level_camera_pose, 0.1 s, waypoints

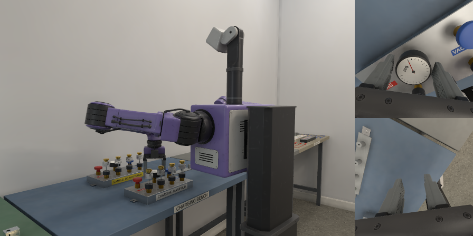R 257 224 1502, 0 100 0, 100 0 -9, 38. L -104 329 1181, 0 100 0, 99 0 11, 70. Base. Camera 405, 0 6 100, 100 0 0
R564556626500600500600500491038 L474582545500600500599500511070 B500500500

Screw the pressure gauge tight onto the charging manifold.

R564556625500600500600500491038 L474582545500600500575500566070 B500500501
